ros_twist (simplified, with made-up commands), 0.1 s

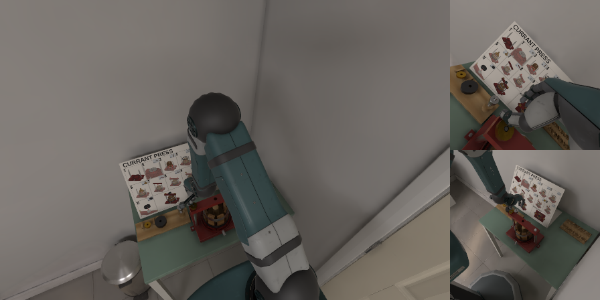R 528 85 204, 0 1 -100, 99 12 0, 40, tips 45 22 121, 24 76 125, 6 77 125. Base. Camera 14 150 1014, 64 -27 -72, -38 -93 0

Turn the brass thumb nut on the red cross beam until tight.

twist: {linear: {x: -0.085, y: -0.009, z: 0.006}, angular: {x: -0.01, y: 0.01, z: 0.06}}
gripper: {position: 0.007}
thumb: {thumb_x: 0.023, thumb_y: 0.113, thumb_z: -0.050}
index: {index_x: -0.012, index_y: -0.063, index_z: -0.015}
middle: {middle_x: 0.000, middle_y: -0.057, middle_z: -0.022}
cmd_vel: {linear: {x: 0.004, y: 0.000}, angular: {z: -0.03}}
